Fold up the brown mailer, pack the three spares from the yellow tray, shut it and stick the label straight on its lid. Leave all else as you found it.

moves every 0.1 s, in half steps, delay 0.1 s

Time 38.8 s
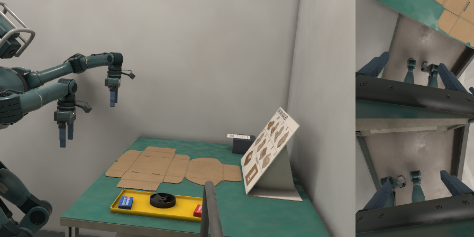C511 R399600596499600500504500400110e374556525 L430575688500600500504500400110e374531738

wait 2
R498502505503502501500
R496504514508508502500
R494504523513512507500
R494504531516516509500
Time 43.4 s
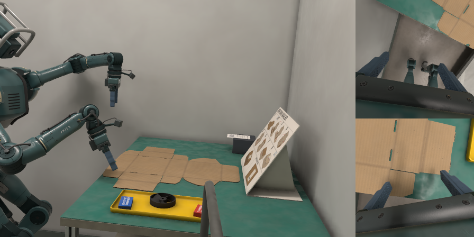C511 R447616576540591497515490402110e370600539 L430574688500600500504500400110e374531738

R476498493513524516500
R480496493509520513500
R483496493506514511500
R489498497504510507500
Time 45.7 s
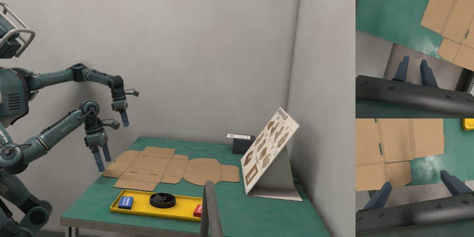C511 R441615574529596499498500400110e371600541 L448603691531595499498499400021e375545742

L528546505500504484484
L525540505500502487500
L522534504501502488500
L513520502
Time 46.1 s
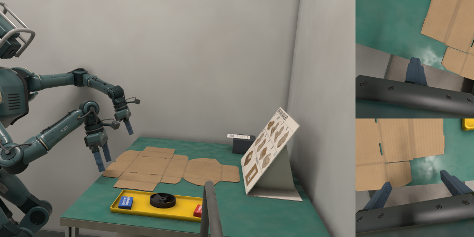C511 R441615574529596499498500400110e371600541 L454613692541591498496500400000e376551743

L503506501498500496500
L500500500499500498500
hold
Le501490497
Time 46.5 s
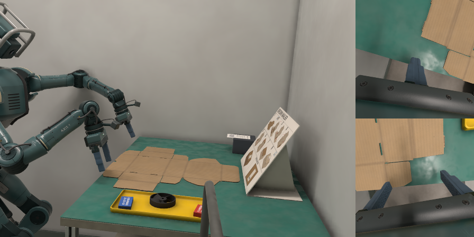C511 R441615574529596499498500400110e371600541 L455614692543590498495500400000e376551743

R500496500e497492495 L500494500
R500486500e497482495 L500484500e500484500
R500476500e499474498 L500476500e500478500
R500468500e499468498 L500468500e500468500
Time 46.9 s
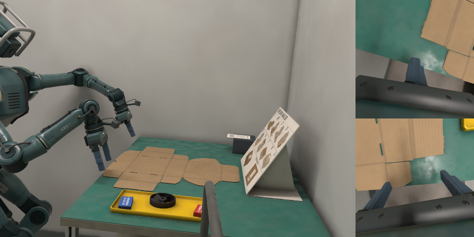C511 R441612574529596499498500400110e371597540 L455612692543590498495500400000e376547743

R500458500e500462500 L500458500e500460500
R499450498e503456501 L500450500e500456500
R500448500e502454499 L500448500e498456501
R500452500e502456499 L500452500e500456500
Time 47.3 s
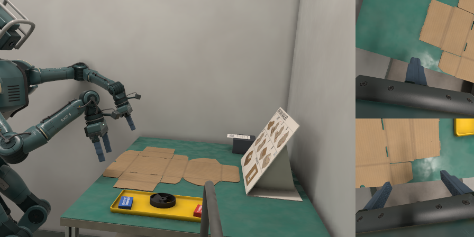C511 R441602574529596499498500400110e371587540 L455602692543590498495500400000e376538743

R500462500e500460500 L500462500e500460500
R500464500e497462499 L500462500e500462500
R500460500e497460499 L500460500e500460500
R500458500e500458500 L500458500e500456500
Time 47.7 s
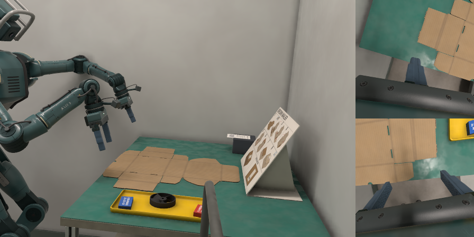C511 R441593574529596499498500400110e371578540 L455593692543590498495500400000e376528743

R500458500e500460500 L500458500e500458500
R500460500e500460500 L500460500e500460500
R500460500e500460500 L500462500e500460500
R500460500e500460500 L500460500e500460500
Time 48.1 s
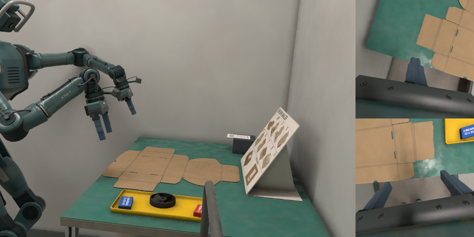C511 R441584574529596499498500400110e371569540 L455583692543590498495500400000e376519743

R500462500e497462499 L500460500e500460500
R500460500e500460500 L500460500e500460500
R500460500e500460500 L500460500e500460500
R500462500e499460498 L500462500e500460500
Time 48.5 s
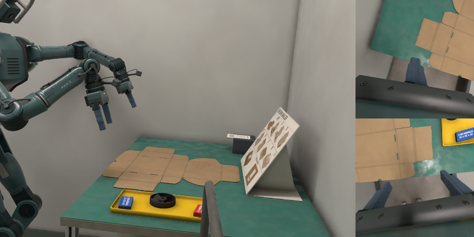C511 R441575574529596499498500400110e371560540 L455574692543590498495500400000e376510743

R500462500e497462499 L500462500e500462500
R500460500e500460500 L500460500e500460500
R500460500e500460500 L500460500e500460500
R500462500e497462499 L500462500e500460500
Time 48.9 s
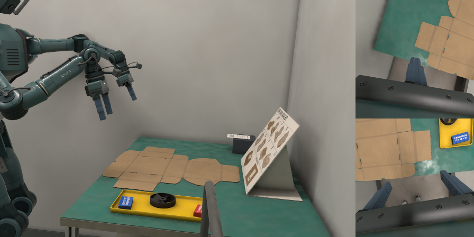C511 R441566574529596499498500400110e371551540 L455565692543590498495500400000e376501743

R500470500e495464498 L500470500e502464499
R500480500e495474498 L500480500e502474499
R500492500 Le500488500
L500498500
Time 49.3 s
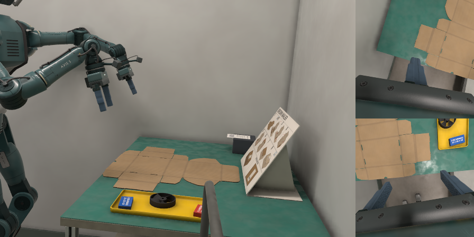C511 R441560574529596499498500400110e371545540 L455560692543590498495500400000e376496743

hold
R500496500
hold
hold
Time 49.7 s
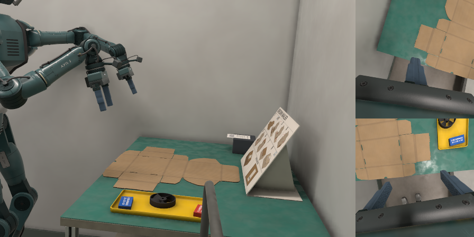C511 R441560574529596499498500400110e371545540 L455560692543590498495500400000e376496743

B500499501
B501496503
B503492506
B504488509
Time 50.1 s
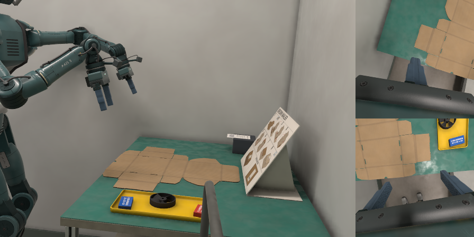C511 R442560574529596499499499400110e372545539 L455560692543590498496500400000e375496742

B505484511
B506481514
B507478516
B508475518
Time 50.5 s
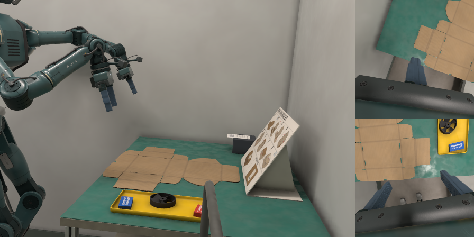C511 R448560572529596500503499400110e379545534 L456560690543590500500500400000e374496736

B509473520
B509470523
B510468524
B511466525
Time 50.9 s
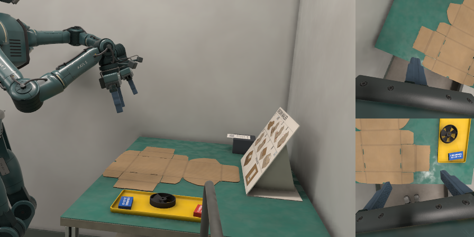C511 R457560569529596502510499400110e391545526 L456560688543590503507500400000e372496728

B512465526
B512464527
B512463527
B512463527
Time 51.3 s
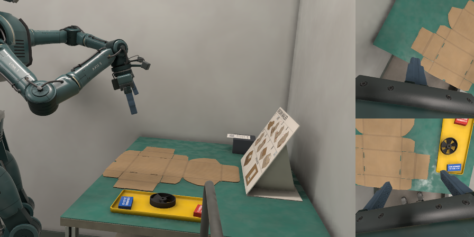C511 R468560566528596505518499402110e406545518 L458560684543590507515500401000e370496717

B512463528
B512463528
B512464527
B512465526
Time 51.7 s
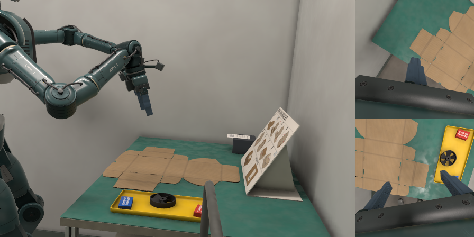C511 R480560564528596507526500404110e423545511 L460560681542590510524500403000e370496707

B511467524
B510469523
B509471522
B508473520
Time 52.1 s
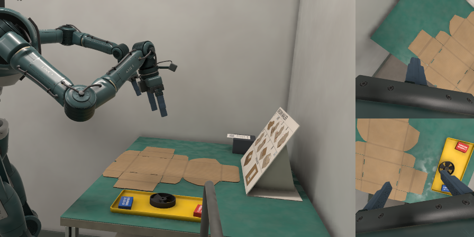C511 R491560563527596509533500406110e437545506 L462560678541590513531500405000e370496697

B508476517
L500500500 B507480515
B505483513
B504486511
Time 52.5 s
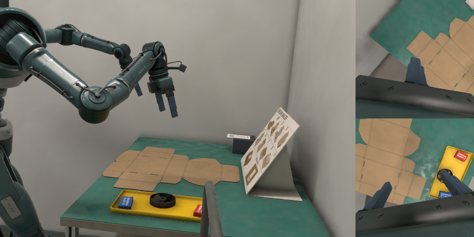C511 R498560563527596510538500407110e447545504 L463560677540590515535500406000e370496691

B503489508
B502493505
hold
hold
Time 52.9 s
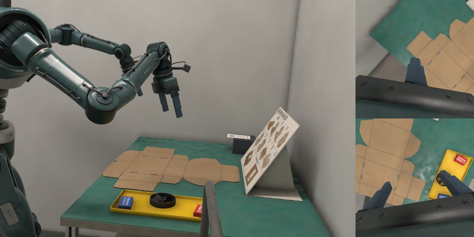C511 R500560563527596511539500408110e450545503 L464560676540590516537500407000e371496689

hold
hold
hold
R500518500500500500489e498498488 L500522500
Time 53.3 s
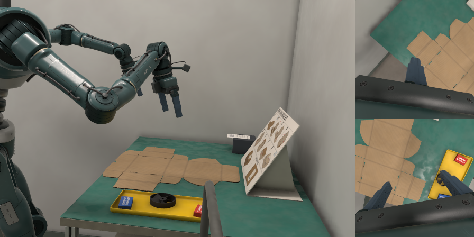C511 R500560563527596511539500408110e450545503 L464560676540590516537500407000e371496689

R498538501500500500475e494498476 L500548500
R497552499e489508479 L499576498
R497558499500500500473 L499596498
R498560501 L497606499
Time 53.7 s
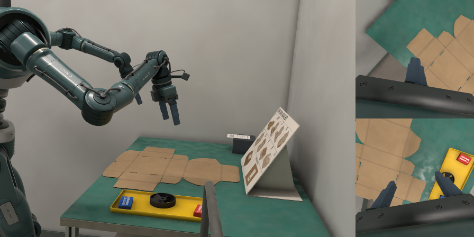C511 R499571563527596511539499408079e448547499 L463575676540590516537500407000e373503688

R498558501501500502477 L498606501
R496558500 L497604499e521548484
R497558499500500500480 L498604496
R498558501 L499600498
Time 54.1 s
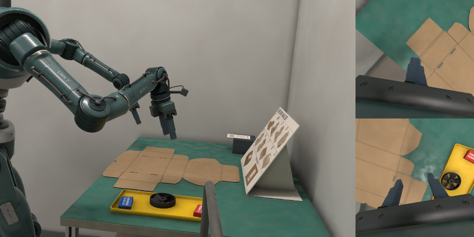C511 R499584563526596511539500408047e444551497 L463599676540590516537500407000e377514685

R496558502500498500479 L498598501500498500500
R497558499 L500590500e517552473
R497558499500500500479 L500580500e514544472
R497558499 L500558500e513534477
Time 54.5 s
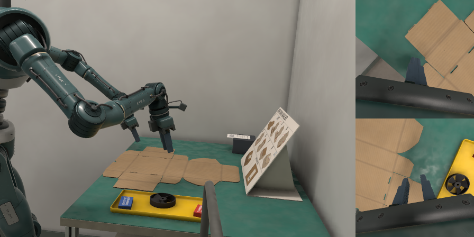C511 R498597563526596511540500408018e440555497 L463619676540590516538500407000e381527679

R497560499500500500482 L500538500
R497568499 L500526500
R498576501 L500518500
R498580501 L500516500
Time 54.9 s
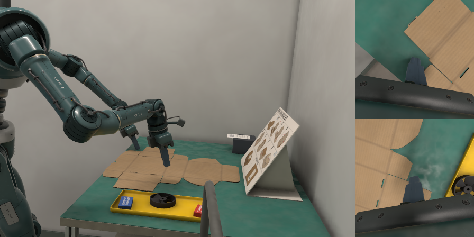C511 R497612563526596511540500408000e437559498 L463625676540590517538500408000e382530677

R501574502
R503556501
R503536501
R501524502
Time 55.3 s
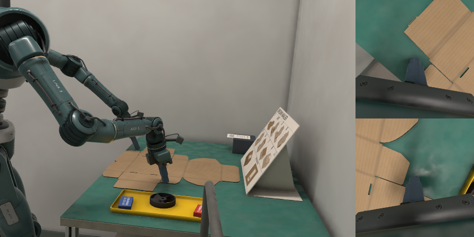C511 R497625563526596511540500408000e434562501 L463625676540590516538500408000e382530677

R501518502
R501512502
hold
hold
R494508506499498503500 L503512489500502500500
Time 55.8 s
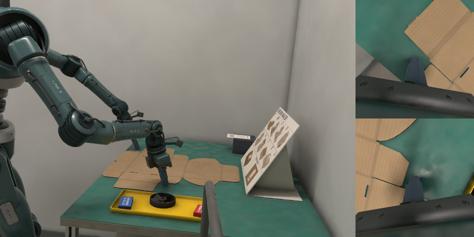C511 R497626563526596511540500408000e434563501 L463625676540590517538500408000e382530677

R486508512497496504500 L505508479498504501500
R469508519498494505500 L505506470496506502500
R455508522499492507500 L497506470497506504500
R449508518498490510500 L473506480497500506500
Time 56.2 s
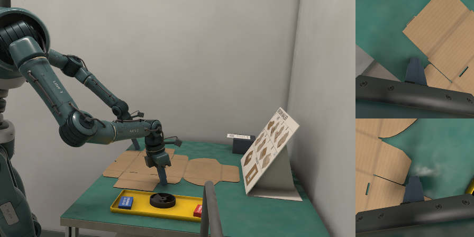C511 R494626565525596510542499409000e433563501 L463625673540590516536501407000e382530676

R441510516497490511500 L446508497494494510500
R433510515497490511500 L431508507493492513500
R429510515497488511500 L429508511493492513500e468484529
R429510515498488508500 L429510511494492514500
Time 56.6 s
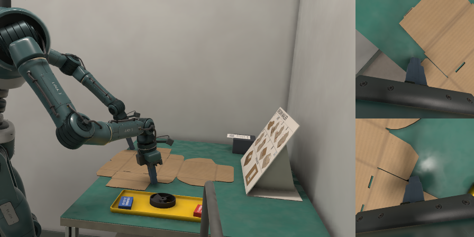C511 R483626567519598509549499413000e431564500 L454625673534593514539499408000e376527682

R433512515499490507500 L430512513495492516500
R440510514500490504500 L444508510495494512500
R446512513500490504500 L460504506498496508500
R464512508 L479502502498496505500
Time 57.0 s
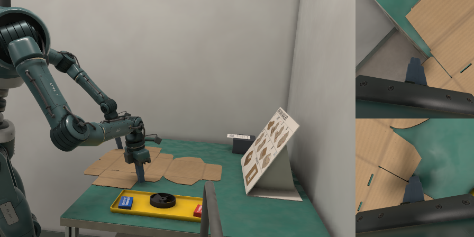C511 R472626570517598510555499417000e428566498 L440627676526596512544500410000e369526686

hold
hold
R484494504 L501482497
R488476502 L504462498
